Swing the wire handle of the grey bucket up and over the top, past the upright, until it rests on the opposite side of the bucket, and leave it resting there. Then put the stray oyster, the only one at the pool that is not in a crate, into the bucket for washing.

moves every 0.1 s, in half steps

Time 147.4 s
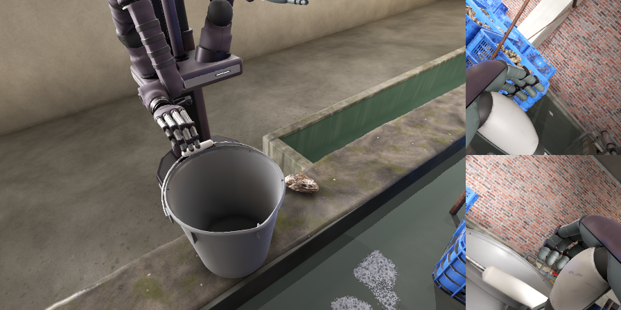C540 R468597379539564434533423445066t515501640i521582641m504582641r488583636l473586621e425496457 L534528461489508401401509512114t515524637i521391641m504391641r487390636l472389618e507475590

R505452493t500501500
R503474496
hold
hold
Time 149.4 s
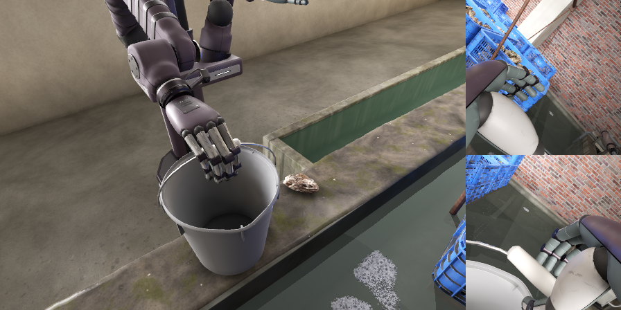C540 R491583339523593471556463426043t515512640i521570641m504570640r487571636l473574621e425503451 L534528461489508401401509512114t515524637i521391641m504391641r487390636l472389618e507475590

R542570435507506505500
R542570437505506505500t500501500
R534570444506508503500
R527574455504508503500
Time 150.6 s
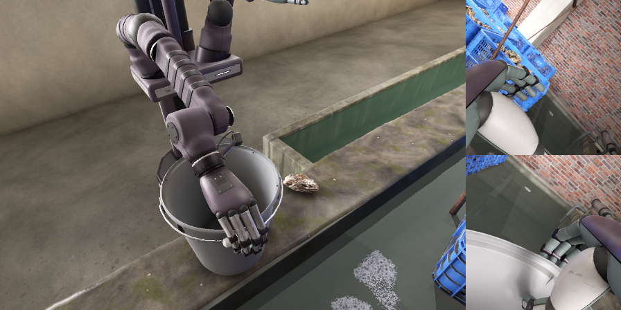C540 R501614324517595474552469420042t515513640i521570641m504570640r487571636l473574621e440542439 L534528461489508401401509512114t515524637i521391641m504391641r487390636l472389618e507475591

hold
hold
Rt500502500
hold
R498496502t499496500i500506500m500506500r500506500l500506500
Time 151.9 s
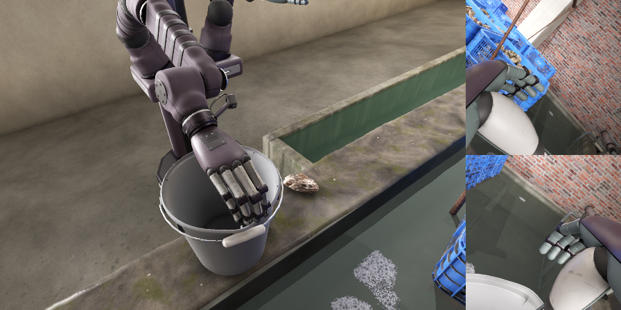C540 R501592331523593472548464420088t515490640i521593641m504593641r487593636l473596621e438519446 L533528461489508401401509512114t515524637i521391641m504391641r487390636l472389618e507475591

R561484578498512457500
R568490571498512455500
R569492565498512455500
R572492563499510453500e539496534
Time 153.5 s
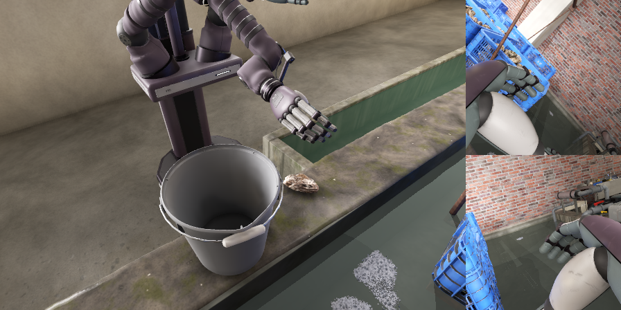C540 R552590385578553467481471406088t515490640i521593640m504593641r487593636l473596621e462512473 L534528461489508401401509512114t515524637i521391641m504391641r487390636l472389618e507475590

R503568577535520521500
R496574568533520525500
R487576559532520529500
R484578554530522531500
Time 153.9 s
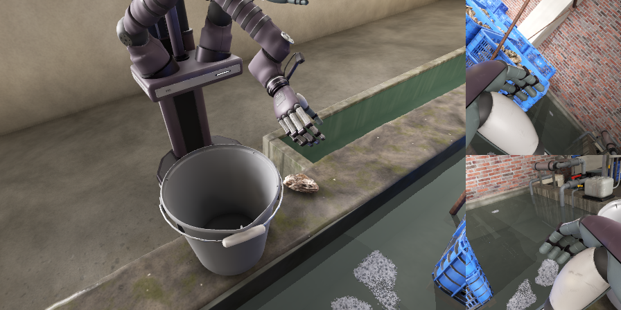C540 R552601396568567469473484405088t515490640i521593640m504593641r487593636l473596621e465512476 L534528461489508401401509512114t515524637i521391641m504391641r487390636l472389618e507475590

R481580550530522533500
R479582549527522534500
R477586547527522534500
R479590545525524534500
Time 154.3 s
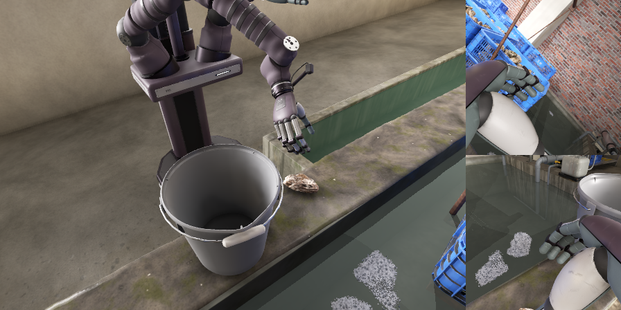C540 R548618406547584475461495408088t515490640i521593640m504593641r487593636l473596621e465518471 L534528461489508401401509512114t515524637i521391641m504391641r487390636l472389618e507475590

R480592541522524530500
R484588538519524525500
R490570529514518516500
R493548519509514509500
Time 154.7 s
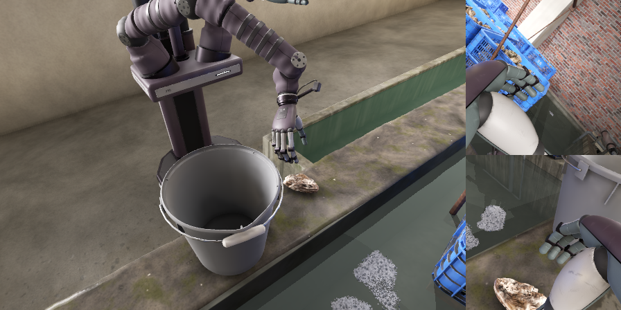C540 R545634412530593480449498414088t515490640i521593640m504593641r487593636l473596621e470531469 L534528461489508401401509512114t515524637i521391641m504391641r487390636l472389618e507475590

R496532512
R497524510504506503500
R499516506502504500500
hold
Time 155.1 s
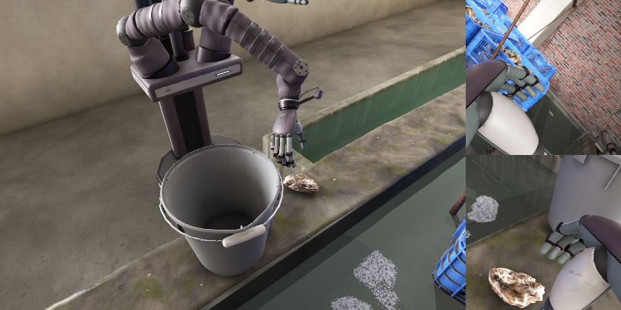C540 R544639414527594481445499417088t515490640i521593640m504593641r487593636l473596621e472536469 L534528461489508401401509512114t515524637i521391641m504391641r487390636l472389618e507475590

hold
hold
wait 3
R496496499
hold
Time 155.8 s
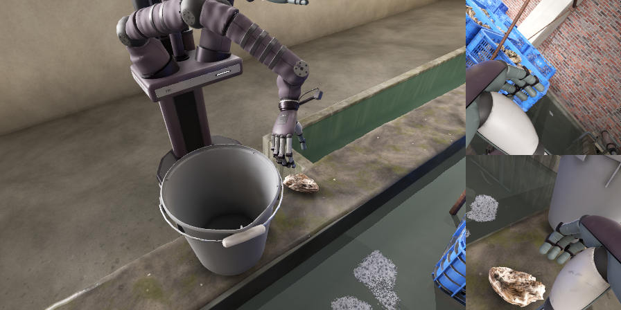C540 R544639414527594481445499417088t515490640i521593640m504593641r487593636l473596621e472536469 L534528461489508401401509512114t515524637i521391641m504391641r487390636l472389618e507475590

hold
R498498500
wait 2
R499518492
R501540480
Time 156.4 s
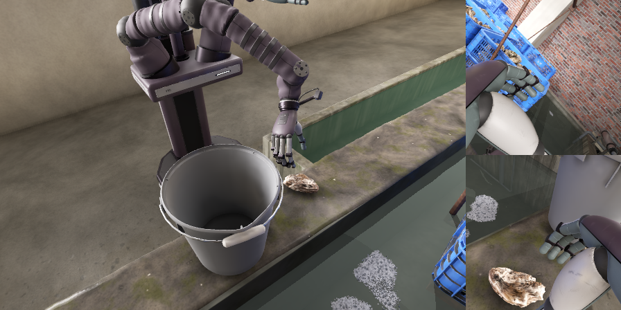C540 R545640414527594481445499417088t515490640i521593640m504593641r487593636l473596621e472536469 L534528461489508401401509512114t515524637i521391641m504391641r487390636l472389618e507475590

R504566470
R507580467500500500500
R508580471
R509570477
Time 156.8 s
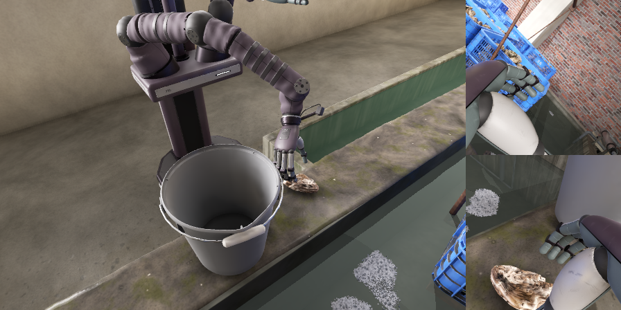C540 R546652409527594481445499417088t515490640i521593640m504593641r487593636l473596621e473550467 L534528461489508401401509512114t515524637i521391641m504391641r487390636l472389618e507475590

R511558483
R512548488
R509544491
R509538493
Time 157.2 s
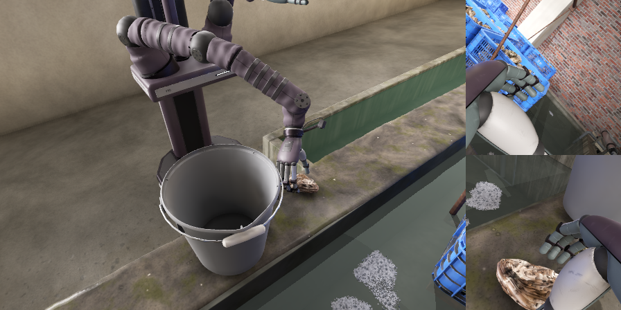C540 R548661406527594481445499417088t515490640i521593640m504593641r487593636l473596621e474564468 L534528461489508401401509512114t515524637i521391641m504391641r487390636l472389618e507475590

R507524497
hold
R500502500
R498498502500500500500
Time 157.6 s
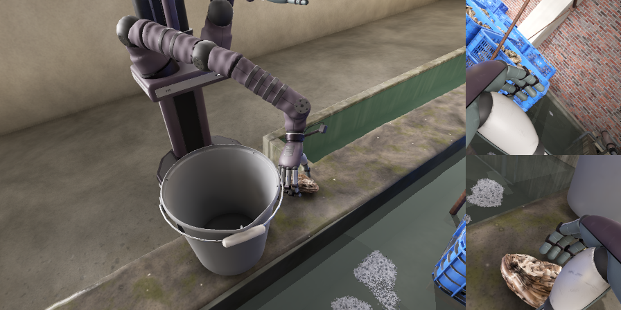C540 R549665405527594481445499417088t515490640i521593640m504593641r487593636l473596621e473570469 L534528461489508401401509512114t515524637i521391641m504391641r487390636l472389618e507475590

hold
hold
Rt500505500i500495500m500495500r500495500l500496500
R498498500
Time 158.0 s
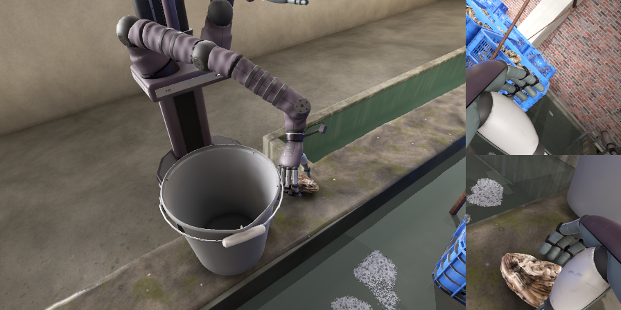C540 R549665406527594481445499417083t515493640i521591640m504591641r487591636l473594621e474570469 L534528461489508401401509512114t515524637i521391641m504391641r487390636l472389618e507475590

Ri500495500m500495500l500496500
Rt500504500i500495500m500495500r500495500l500496500
Rt500505500i500495500m500495500r500495500l500496500
Ri500495500m500495500r500495500l500496500
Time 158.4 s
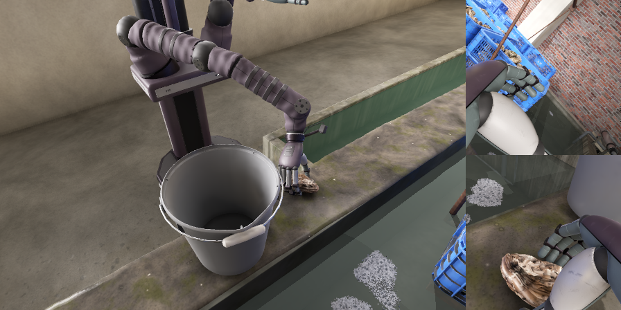C540 R549665405527594481445499417071t515499640i521584640m504585641r487585636l473589621e473571469 L534528461489508401401509512114t515524637i521391641m504391641r487390636l472389618e507475590

Rt500504500i500495500m500495500r500495500l500496500
Rt500504500i500495500m500495500r500495500l500496500
Ri500495500m500495500r500495500l500496500
Rt500503500i500495500m500495500r500495500l500496500
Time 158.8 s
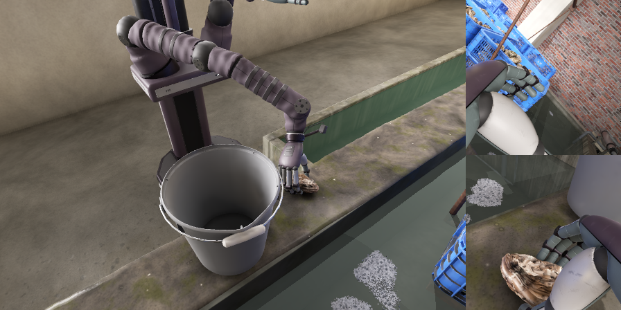C540 R549665405527594481445499417060t515503640i521578641m504578641r487579636l473584621e473571469 L534528461489508401401509512114t515524637i521391641m504391641r487390636l472389618e507475590

Rt500503500i500495500m500495500r500495500l500496500
Rt500503500i500495500m500495500r500498500l500496500
Rt500499500i500495500m500495500r500500499l500496500
Ri500495500m500500499l500496500
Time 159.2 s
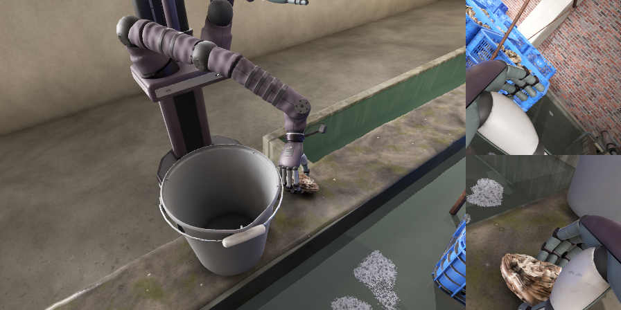C540 R549665405527594481445499417056t515503640i521572641m504574641r487577636l473579621e473571469 L534528461489508401401509512114t515524637i521391641m504391641r487390636l472389618e507475590

Ri500495500l500495500
Rt500506500i500499500m500498500l500492500
Rt500515499i500496498m500495499r500499500
Rt501522499i499492498m500493499r500498500l500499500
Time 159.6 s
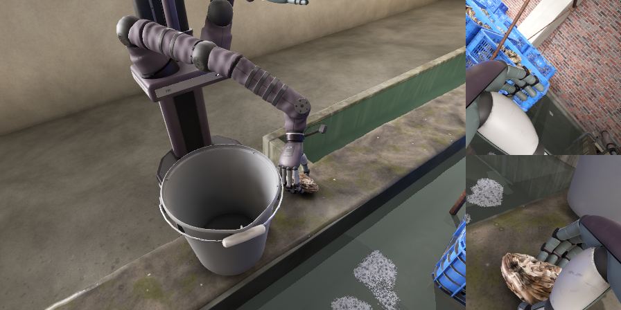C540 R549665405527594481445499417054t516504640i521572641m504574641r487577636l473573621e473571469 L534528461489508401401509512114t515524637i521391641m504391641r487390636l472389618e507475590

R498484500t500521498i499489497m500493498l500499500
R496458499t499521497i499487497m500491498r500498500
R494426497
R492400497500502500500r500497500e499398490 Le500500500
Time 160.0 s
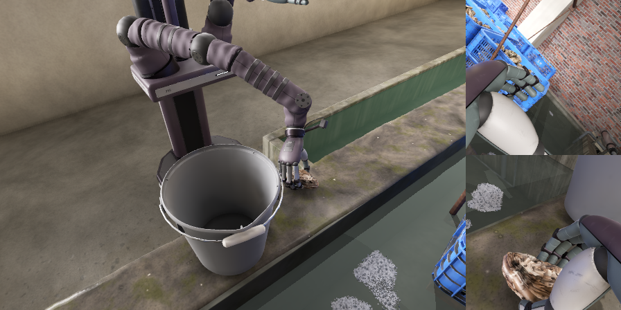C540 R549658405527594481445499417050t517508640i521571640m504573641r487576636l472574621e474564468 L534528461489508401401509512114t515524637i521391641m504391641r487390636l472389618e507475590

R485384494500508502500t498519497
R479374489501516504500
R468372483503524505500
R462372482505528505500
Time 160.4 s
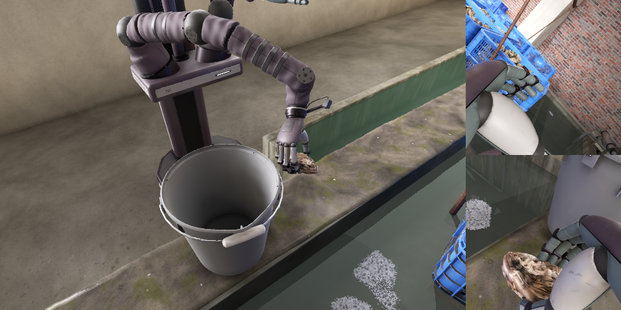C540 R545638403524595479437499422049t516508640i521571640m504573641r487576636l472574621e472547466 L534528461489508401401509512114t515524637i521391641m504391641r487390636l472389618e507475591

R453374479508530503500
R447378476508530503500
R442380471510528499500
R436384466510522499500t497519497r501497499l501498499
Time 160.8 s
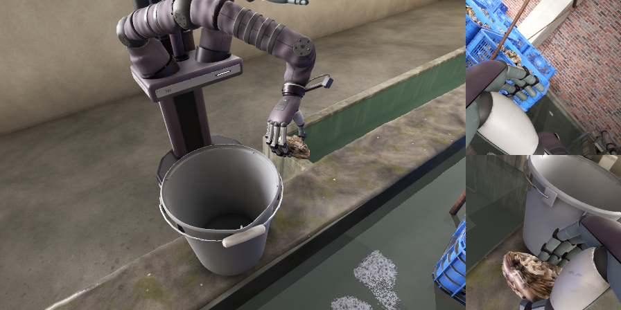C540 R536617399519596480425501434050t517507640i521571640m504573641r487576636l472574621e467535463 L534528461488508401401509512114t515524637i521391641m504391641r487390636l472389618e507475591

R429388459511514496500e447418474
R426394453513506496500
R423402444513500492500
R419410435513494492500
